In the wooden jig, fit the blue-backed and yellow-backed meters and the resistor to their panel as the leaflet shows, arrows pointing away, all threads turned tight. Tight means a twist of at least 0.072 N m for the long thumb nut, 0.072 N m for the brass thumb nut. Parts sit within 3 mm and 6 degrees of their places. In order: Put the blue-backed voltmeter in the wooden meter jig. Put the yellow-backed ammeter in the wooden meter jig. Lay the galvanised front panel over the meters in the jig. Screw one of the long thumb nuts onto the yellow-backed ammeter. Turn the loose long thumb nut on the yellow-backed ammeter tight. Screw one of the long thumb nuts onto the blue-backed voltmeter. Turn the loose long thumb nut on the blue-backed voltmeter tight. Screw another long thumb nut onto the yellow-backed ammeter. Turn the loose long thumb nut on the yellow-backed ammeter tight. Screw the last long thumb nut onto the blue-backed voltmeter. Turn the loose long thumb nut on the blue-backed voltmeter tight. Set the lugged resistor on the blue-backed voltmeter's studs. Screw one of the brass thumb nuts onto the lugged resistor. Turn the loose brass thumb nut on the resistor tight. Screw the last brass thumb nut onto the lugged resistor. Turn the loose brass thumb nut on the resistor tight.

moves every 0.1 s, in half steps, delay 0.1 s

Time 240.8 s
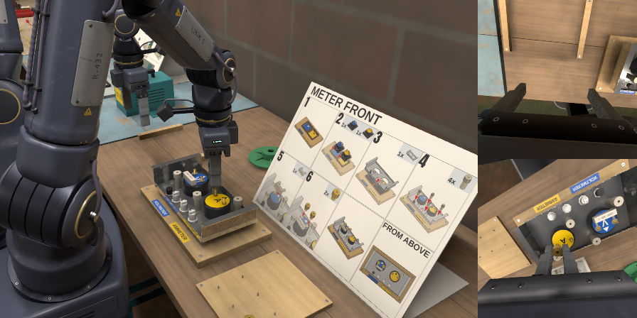C530 R487625445500600500475500597017e459513393 L436619510500600500553500415110e375513493

R453500599500412500500
R455500597502414501500
R459504588502420501500
R472514561503438499500
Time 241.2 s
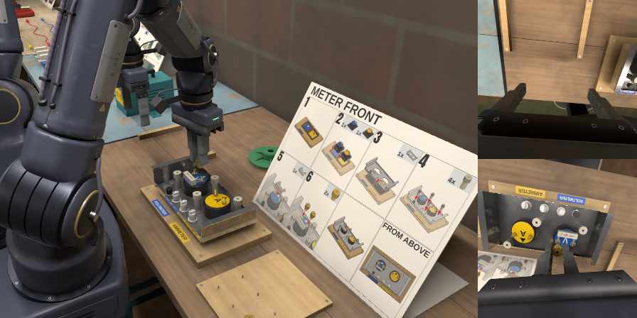C530 R477625466500600500423500564017e461517405 L436619510500600500553500415110e375513493

R487522530502460501500e522520528
R495516507502482501500e519512511
Re511506502
R499500497
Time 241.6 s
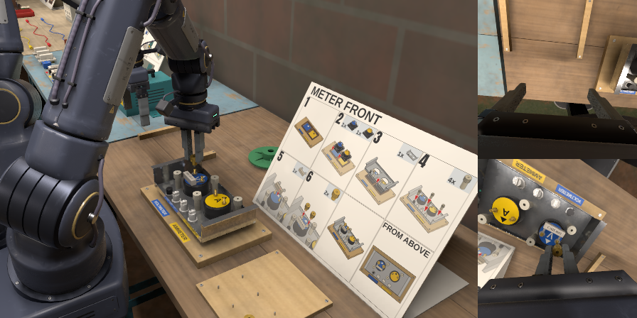C530 R475628472500600500410500543017e465520412 L436619510500600500553500415110e375513493

hold
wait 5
R498500496
R499504494
R499508494e513506499
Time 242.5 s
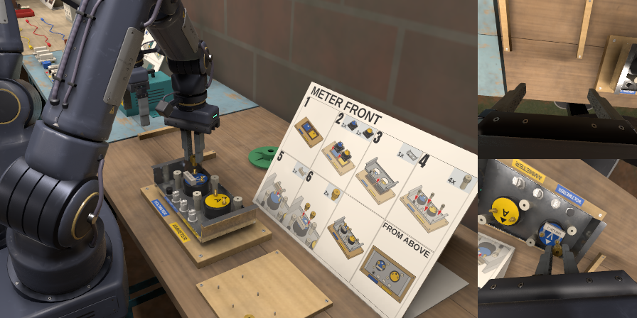C530 R475629472500600500410500543017e465520411 L436619510500600500553500415110e375513493

R498510496e517508500
R499510497e513506502
R498508499e507504505
R499508497
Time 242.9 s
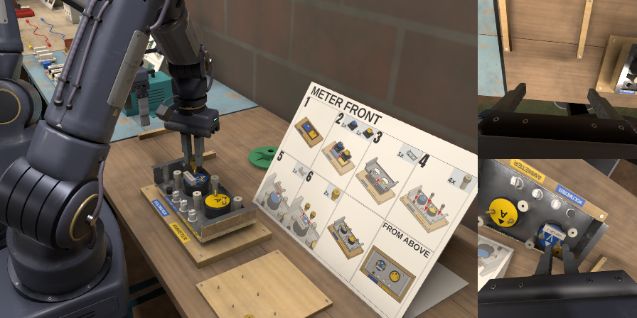C530 R475631471500600500410500543017e467522411 L436619510500600500553500415110e375513493

R499508497
R499508497
R499508497
R499506497
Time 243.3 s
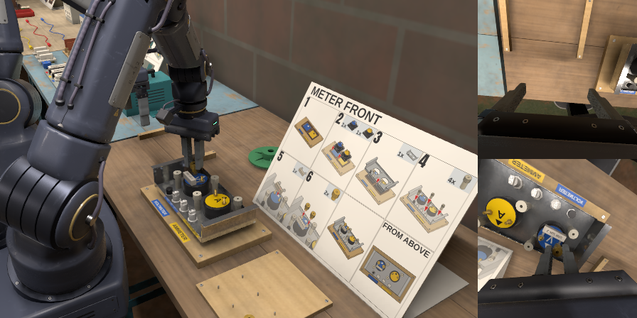C530 R474633471500600500410500543017e468522412 L436619510500600500553500415110e375513493

R499504497
hold
hold
R499504497500544500500
R498504499500590500500
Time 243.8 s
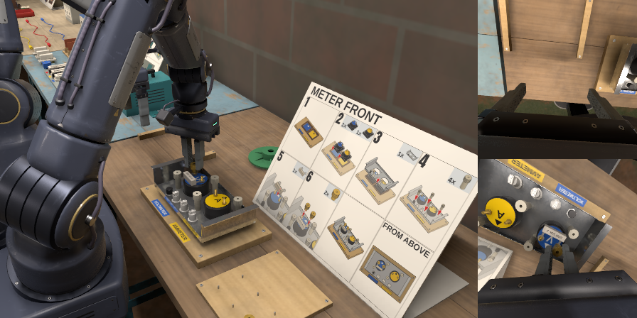C530 R475633471500600501411500545017e468522413 L436619510500600500553500415110e375513493

R498504499500614500500
R498506499500616500500e455494523
R498506499500618500500
R498506499500618500500
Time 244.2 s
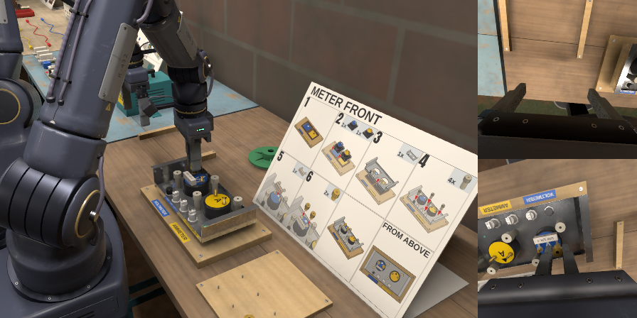C530 R474633472500600501469499595017e462521415 L436619510500600500553500415110e375513493

R498506499500616500500
R498506499500616500500e454500524
R498506499500618500500
R498506499500618500500
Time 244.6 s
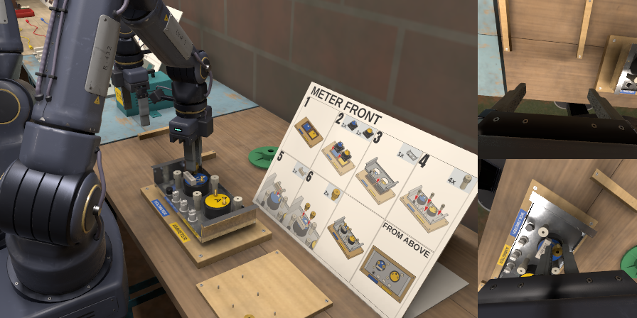C530 R475633472500600501548500588017e453520419 L436619510500600500553500415110e375513493

R498506499500618500500
R498506499500618500500e451508529
R498506499500618500500
R498506499500616500500
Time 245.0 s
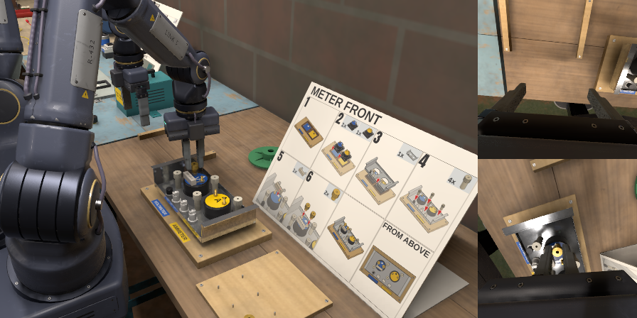C530 R475633472500600500597500524017e444521423 L436619510500600500553500415110e375513493

R498506499500618500500e451518529
R498506499500616500500
R498506499500616500500
R498506499500616500500e452524530
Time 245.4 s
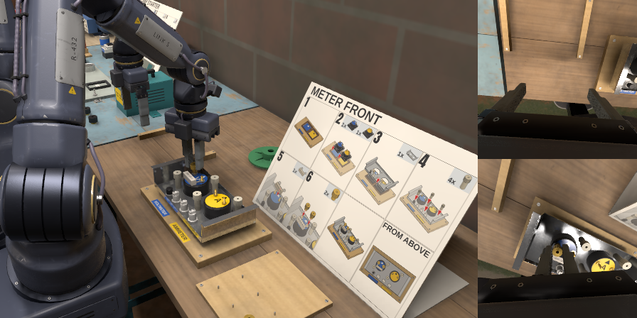C530 R475633472500600500583500445017e434523428 L436619510500600500553500415110e375513493

R499506497500616500500
R498506496500618500500e450532531
R498506496500616500500
R497506498500618500500
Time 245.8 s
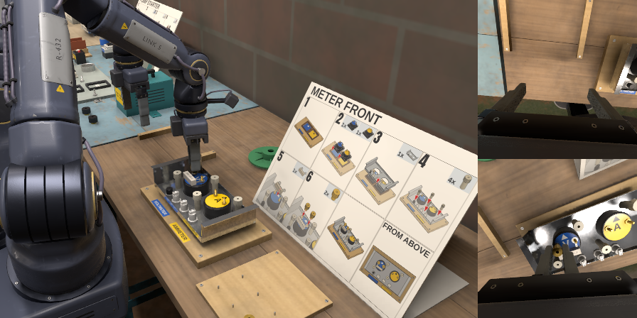C530 R475633472500600500516500401017e424528434 L436619510500600500553500415110e375513493

R497506498500616500500e458536529
R497506498500618500500
R497506498500616500500
R497506498500618500500e462544527
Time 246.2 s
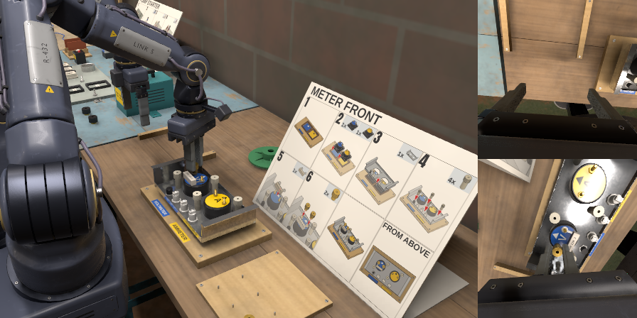C530 R475633472500600500439500421017e416535439 L436619510500600500553500415110e375513493

R497508498500616500500
R497508498500608500510
R497508498500558500508
R497506498500502500500e495510504
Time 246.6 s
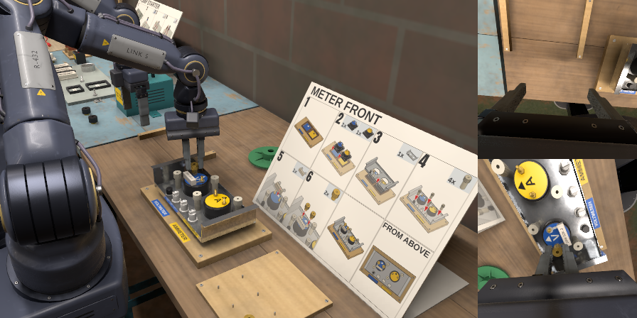C530 R475633471500600500401500485018e409542443 L436619510500600500553500415110e375513493

R499502497500444500500e509488494
R499498497500408500500
R501498498500392500500
R501498498500388500500e532464478
